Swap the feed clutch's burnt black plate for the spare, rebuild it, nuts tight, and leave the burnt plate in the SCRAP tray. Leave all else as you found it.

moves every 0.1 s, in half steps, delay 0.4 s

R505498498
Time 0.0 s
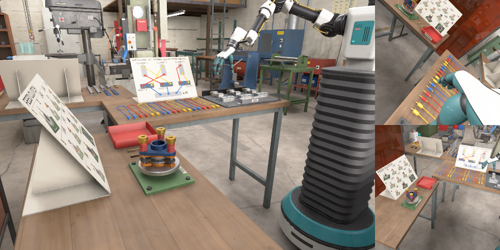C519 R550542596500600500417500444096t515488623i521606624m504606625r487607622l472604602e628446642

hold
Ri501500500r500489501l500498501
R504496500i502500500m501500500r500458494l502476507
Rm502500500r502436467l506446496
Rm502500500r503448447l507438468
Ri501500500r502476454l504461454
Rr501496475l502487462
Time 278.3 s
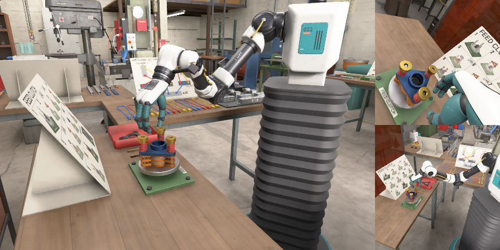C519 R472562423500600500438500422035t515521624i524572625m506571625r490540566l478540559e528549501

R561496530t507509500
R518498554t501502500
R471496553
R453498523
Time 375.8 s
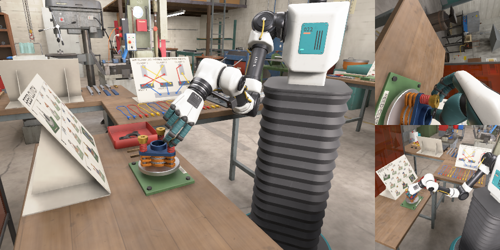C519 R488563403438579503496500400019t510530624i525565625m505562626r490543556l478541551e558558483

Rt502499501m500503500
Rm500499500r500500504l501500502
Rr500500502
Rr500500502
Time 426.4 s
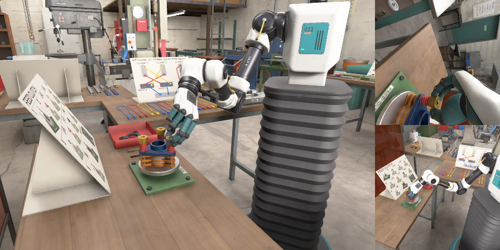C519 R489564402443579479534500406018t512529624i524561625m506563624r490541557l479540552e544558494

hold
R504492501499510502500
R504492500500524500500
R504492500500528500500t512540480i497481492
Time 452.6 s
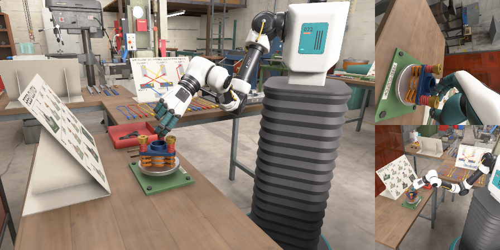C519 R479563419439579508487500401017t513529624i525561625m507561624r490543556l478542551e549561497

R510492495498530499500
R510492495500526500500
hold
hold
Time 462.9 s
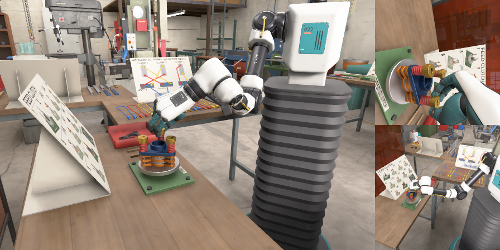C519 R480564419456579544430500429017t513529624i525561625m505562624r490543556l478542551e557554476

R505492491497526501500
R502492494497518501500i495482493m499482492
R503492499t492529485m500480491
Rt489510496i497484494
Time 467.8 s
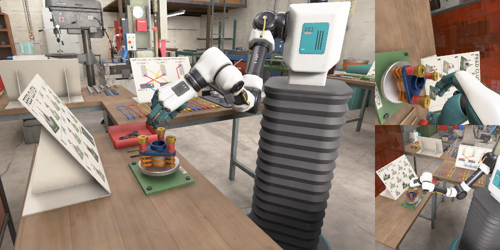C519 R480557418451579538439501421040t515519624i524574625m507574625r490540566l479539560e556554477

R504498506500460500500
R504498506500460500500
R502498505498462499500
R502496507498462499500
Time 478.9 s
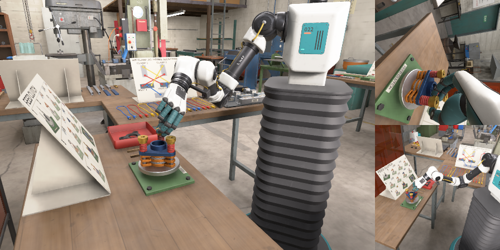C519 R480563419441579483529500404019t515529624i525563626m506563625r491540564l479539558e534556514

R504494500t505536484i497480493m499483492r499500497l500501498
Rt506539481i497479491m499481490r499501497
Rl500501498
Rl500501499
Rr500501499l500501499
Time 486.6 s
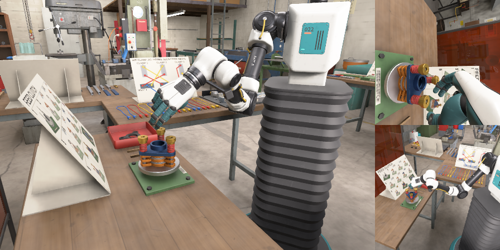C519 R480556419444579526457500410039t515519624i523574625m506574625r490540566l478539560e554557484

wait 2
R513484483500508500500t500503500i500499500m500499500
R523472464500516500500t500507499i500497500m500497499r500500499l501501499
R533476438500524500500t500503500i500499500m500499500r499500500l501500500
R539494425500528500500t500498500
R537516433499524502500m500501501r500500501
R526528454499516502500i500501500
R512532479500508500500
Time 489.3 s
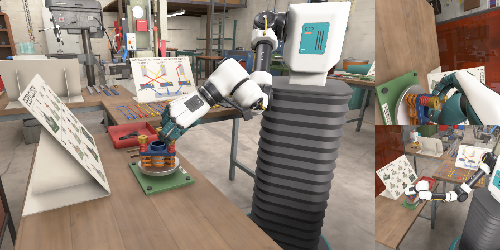C519 R489563402451579538438500422024t515526624i523565625m506564626r490540566l479539560e564549467

Rt502524492i498489496m499487494
Rt502525491i498488496m499486494r500500497l501500497
Rr500500497
Rl500500497
Rr500500497l500500498
hold
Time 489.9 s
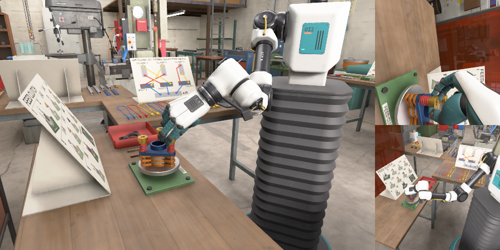C519 R489563402452579538438500422020t515528624i524564625m506563625r490540563l479539557e564549467

R504494500r500501497l500501498
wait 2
R504494500500488500500t504529489i498485495m500484493r499501498l500501499
R506494502500478500500t503526491i498487496m500485494
R507494503500472500500t504530488i498486495m500484492l500501499
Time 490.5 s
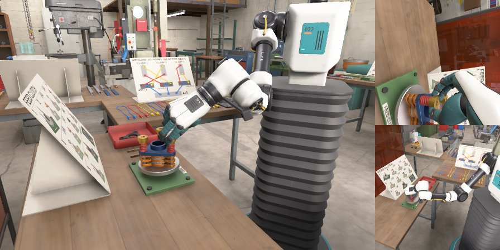C519 R489563402452579538438500422020t515529624i524564625m506563625r491541558l479540553e564549467

R507494503500472500500t503533486i497484494m499482491r500502499l500501499
R506494502497480501500t503534485i497482493m499481490
hold
Rt501533486
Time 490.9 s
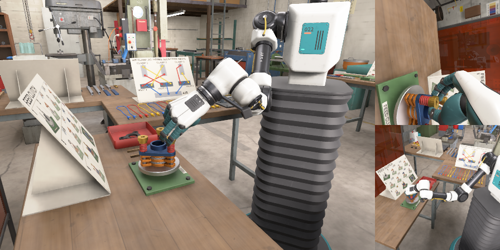C519 R489563402448579534446500416020t516529624i524564625m506563626r490542556l478541551e564550469

R505494498500500500500
hold
hold
R504496500500490500500
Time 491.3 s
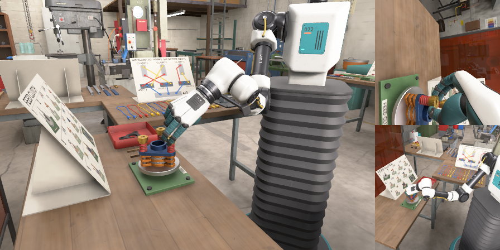C519 R489563402445579527455500411019t517530624i523565625m506563626r490543556l478542551e564553472

R506496500500480500500
hold
R504494500497492501500
Rt499533486
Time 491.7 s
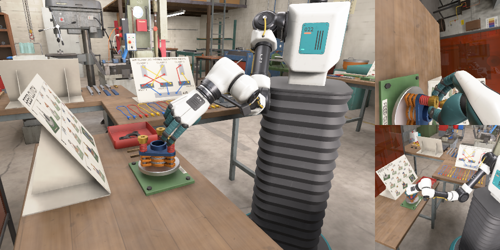C519 R489563402445579528455500411019t517529624i523564625m506563626r490543556l478542551e564553472

hold
hold
R506496500500490500500
R506496500500482500500
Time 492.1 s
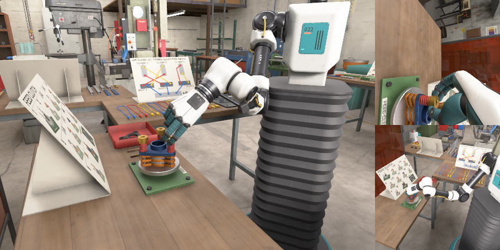C519 R489563402443579523463500407019t518530624i523565625m506563626r490543556l478542551e563554474

R506496500500484500500t498533486
hold
hold
R506496500497488501500
R506496502497480501500t497532486
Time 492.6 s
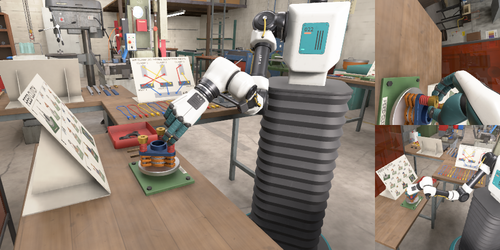C519 R489563402442579520468500405019t518530624i523565625m506563626r490543556l478542551e563555475

R506494502500482500500
R504494500500492500500
hold
hold
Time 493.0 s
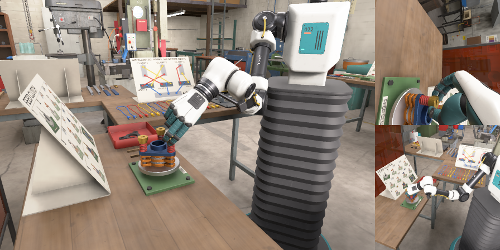C519 R489563402441579517473500404019t517530624i523564625m506563626r490543556l478542551e562556476

R504494500497490501500
R506494502498480499500
R506494502500484500500
Rt497532486i498483494m499480489
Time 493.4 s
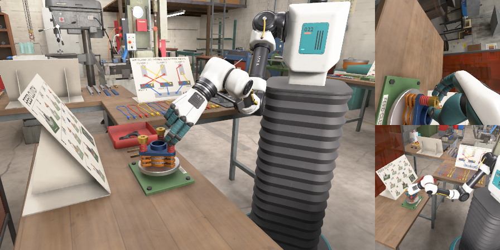C519 R489563402440579513480500402019t516529624i523564625m506563626r490543556l478542551e561556478

hold
hold
R504494500497488501500
R504494501497480501500
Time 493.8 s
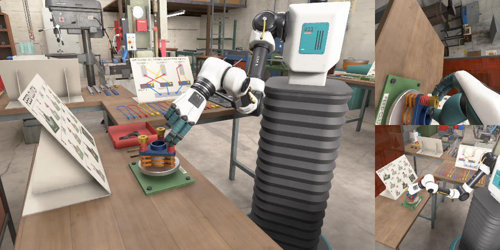C519 R489563402439579508488500401019t516530624i523565625m506563626r490543556l478542551e560557480

R504494501500484500500
R504494500500492500500
R504494500
hold
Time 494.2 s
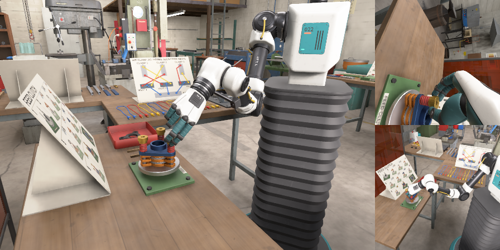C519 R489563402439579505492500400019t516529624i523564625m505563626r490543556l478542551e559558481

R504494500500496500500
R504494501500486500500
R503494503498476499500
R504494501498480499500
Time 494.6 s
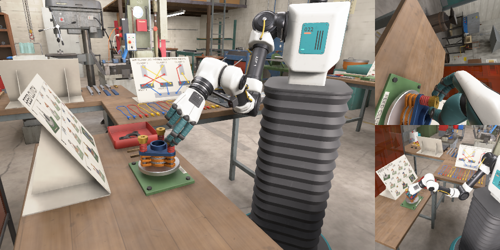C519 R489563402438579502497500400019t516529624i523564625m505563626r490543556l478542551e558558483

hold
R504494500499496502500
hold
Rt496532486
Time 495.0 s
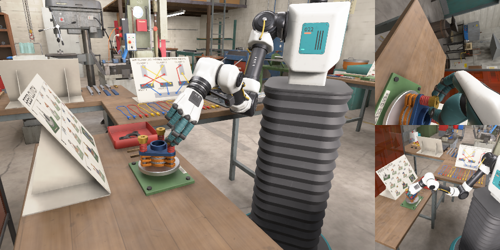C519 R489563402439579496507500400019t516529624i523564625m505563626r490543556l478542551e555558485

Rt497525491i499488496m500485492
Rt499509498i500496499m500495498
Rt500499500i500501500m500501500
Rt500497500i499504500m500503500
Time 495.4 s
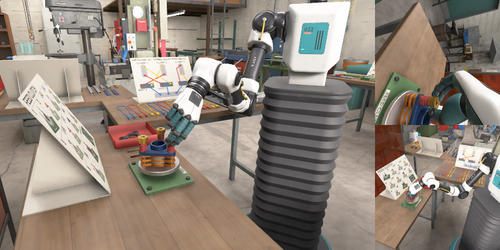C519 R489563402439579494509500400019t515529624i523564625m505563626r490543556l478542551e554559486

Rt500496500i499505500m500505500
Rt499492500i500510500m500512499r500498504l500498504
Rt499492500i500506500m500509500l500499503
Rt499495500i501504500m501505500r500498507l501498506
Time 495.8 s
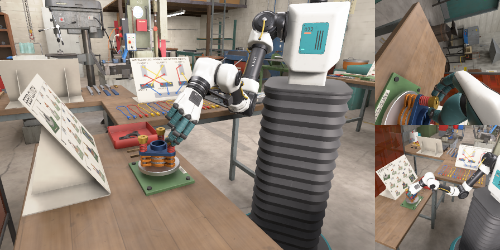C519 R489563402439579494510500400023t516527624i524565625m505564626r490543556l478542551e554559486

Rt500499500r500500504l500500503
Rt500501500r500500504l500500503
Rr500500502l500500502
Rr500500502
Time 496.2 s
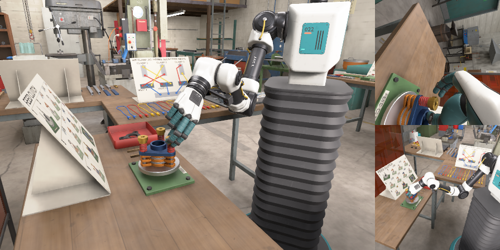C519 R489562402438579494510500400040t515519624i523574625m506574625r490541559l478540554e554558486

Rr500500502
Rl501500501
R504496501500498500500r500499501
R503496503500490500500r500499501
R503498503500480500500l500499501
R500498504500474500500
R500496504500474500500
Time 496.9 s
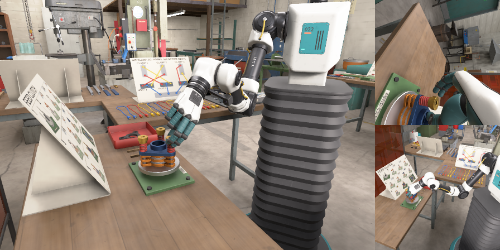C519 R489563402439579494510500400040t515519624i524574625m507574626r490541565l478540558e554559486

R501496503500484500500
hold
hold
hold
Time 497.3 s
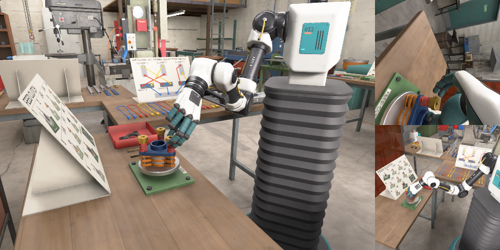C519 R489563402440579487522500402040t515519624i524574625m507574626r490540566l479539559e551559489

Rt500505500i500495500m500494499
hold
Ri500495500m500494500
R502494501t500504500i500495500m500496500
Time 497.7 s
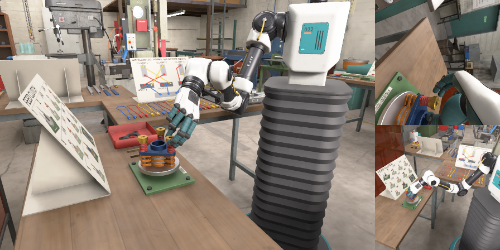C519 R489563402441579483528500404040t515519624i524574625m507574626r490540566l479539560e548558491

Ri500495500m500496500
R502496501t500503500i500495500m500495500
Rt500499500i500495500m500495500
Rt499500500i500499500m499500500
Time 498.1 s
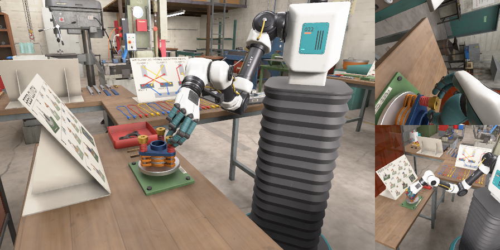C519 R489563402441579483528500404030t515524624i524569625m506568625r490540566l479539560e548558491

Rt501515496i499493498m499495497r500500498l500501499
Rt503530490i498487495m499488494r500500497l501500497
Rt505539484i497482493m500483492
Rt505536484r500500497l501501497
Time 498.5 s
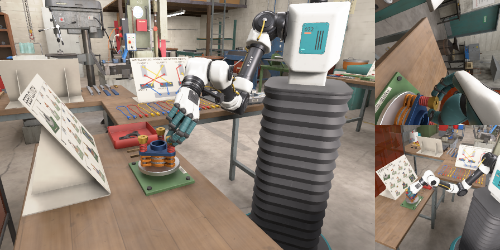C519 R489563402441579482528500404024t515524624i524564626m506564626r490540566l479539560e548558491

Rt505536484i496480492m499482492r500500497l501501497
hold
R504494500500502500500r500500497l500500498
R504494500498512499500l500500498
R505494498498526499500
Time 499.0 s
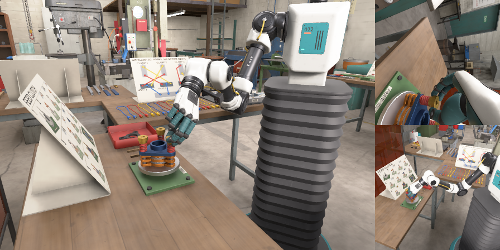C519 R489563402441579483528500404019t515529624i525563625m507563624r490540563l479539557e548558491

R504494495499534502500r500501498l500501498
R504494495499532502500
R503492497499522502500
Rt509537483i497483493r499501498l500501499
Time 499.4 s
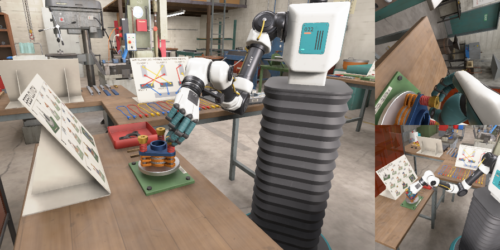C519 R489563402441579485525500403019t514529624i524563625m505562624r490540560l479540554e549558490

hold
hold
R500492500500516500500r500502499
R501492498500530500500
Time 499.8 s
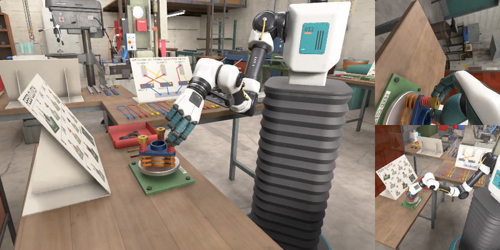C519 R489563402439579497505500400018t511528624i524561625m505562624r491541558l479541552e556558485

R503492497499524502500
R503492499
Rt511538482
hold
